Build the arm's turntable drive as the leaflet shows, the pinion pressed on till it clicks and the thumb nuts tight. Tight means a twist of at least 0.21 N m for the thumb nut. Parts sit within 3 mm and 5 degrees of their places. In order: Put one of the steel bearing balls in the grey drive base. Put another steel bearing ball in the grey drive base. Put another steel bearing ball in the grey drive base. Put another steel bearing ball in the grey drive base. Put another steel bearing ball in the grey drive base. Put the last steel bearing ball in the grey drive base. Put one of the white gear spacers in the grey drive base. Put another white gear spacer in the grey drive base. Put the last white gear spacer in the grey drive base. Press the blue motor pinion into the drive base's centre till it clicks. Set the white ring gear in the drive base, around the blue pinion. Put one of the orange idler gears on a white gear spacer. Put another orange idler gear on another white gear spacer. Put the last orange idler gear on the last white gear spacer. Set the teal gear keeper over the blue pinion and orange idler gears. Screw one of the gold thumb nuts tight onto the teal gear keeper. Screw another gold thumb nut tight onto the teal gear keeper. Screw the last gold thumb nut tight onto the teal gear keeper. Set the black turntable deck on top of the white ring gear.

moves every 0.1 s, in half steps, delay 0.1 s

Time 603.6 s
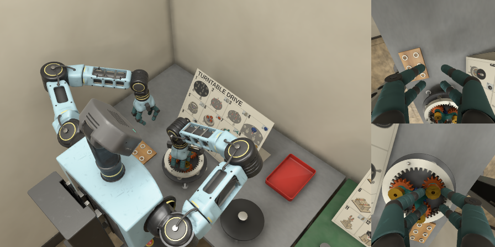C552 R486799433500600500477500403028t518478630i519522631m481520630r481480630e534714383 L448789485500600500586500551029t518522631i519477631m481478631r481522631e374720478

R504500475500358500500
R509498476500356500500
R513498480500356500500m500501500r500499500
R516498482500358500500
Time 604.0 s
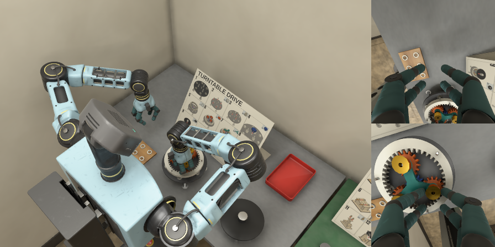C552 R487799430500600500557500418028t518478630i519522631m481521631r481478631e537714381 L448789485500600500586500551029t518522631i519477631m481478631r481522631e374720478

R518500486500358500500
R520500490500358500500e514504485
R522500494500358500500e514504485
R523500500500358500500e511506489
